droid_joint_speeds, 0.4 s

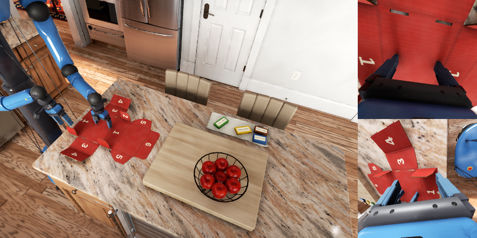R joints -24 -20 133 -10 -91 -66, 374 -128 115, 42 -1 -91, -91 3 -42, 92. L joints -25 19 75 0 -94 -65, 509 19 15, 0 0 -100, 100 0 0, 93. Torso joints 831. Base. Camera 1285 -668 1123, -23 63 -75, 92 38 4

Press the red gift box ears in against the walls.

[-0.04, 0.00, 0.00, -0.01, 0.01, -0.04, 0.02, 0.00, 0.02, -0.06, -0.01, 0.04, -0.01, 0.00, -0.001, 0.000, 0.000, 0.000]
